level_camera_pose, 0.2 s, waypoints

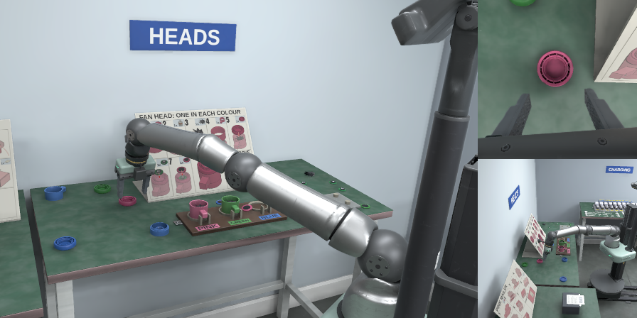R -297 587 1348, -16 96 25, 84 0 55, 69. Base. Camera 644, 2 32 95, 100 -6 0
R426647587484596525584500555069 B500500500

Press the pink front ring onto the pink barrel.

R424647589482594527584500555069
